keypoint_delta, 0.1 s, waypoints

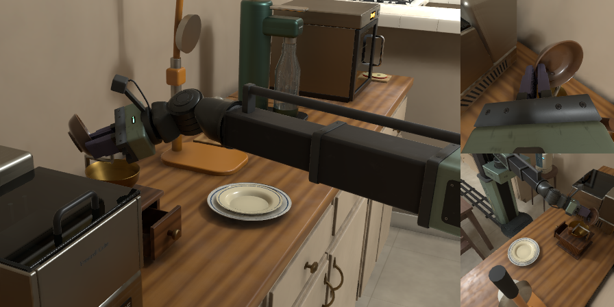R -235 403 1020, -93 36 -2, -17 -40 90, 7. Camera 627, 1 38 93, 100 -2 0

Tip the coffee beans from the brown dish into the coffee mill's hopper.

R506495499490471504498491500
